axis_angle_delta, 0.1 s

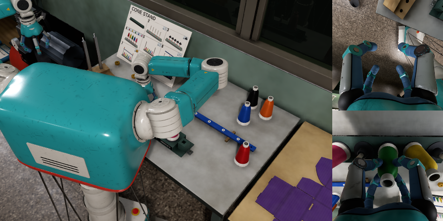R 358 -83 135, -1 0 -100, 93 37 -1, 33, tips 0 -22 122, 21 0 122, 0 25 122, -24 0 122. L 360 394 325, 1 0 -100, 66 -75 0, 58, tips 0 35 123, 35 0 123, 0 -36 123, -36 0 123. Base. Camera -545 -482 1116, 65 22 -72, 31 -95 -1

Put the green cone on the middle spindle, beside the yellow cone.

right position: 0.0 0.0 -1.2; rotation: 0.54 -0.84 0.05 0.1; gripper: 1.9; thumb: 0.0 2.9 -1.9; index: -3.6 0.1 -2.6; middle: -0.2 -4.0 -2.9; ring: 4.1 0.1 -3.1
left position: 0.0 0.0 0.0; gripper: 5.8; thumb: 0.0 0.1 0.0; index: 0.1 0.0 0.0; middle: 0.0 0.0 0.0; ring: 0.0 0.0 0.0
base: 0.0 0.0 0.0
